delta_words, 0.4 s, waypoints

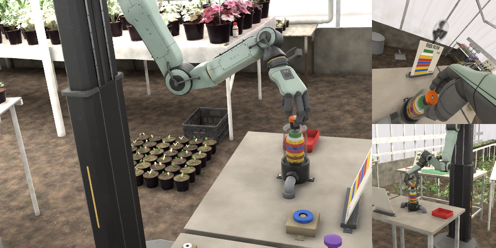R 290 594 1444, 0 100 0, 29 0 -96, 43, tips 20 23 149, 31 84 150, 8 85 150, -13 48 80. Base. Camera 815, -3 37 93, 100 9 0

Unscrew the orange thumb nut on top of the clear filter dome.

R right 0 tipaway 0 close 26t500514497i500491499m500491498r500500498
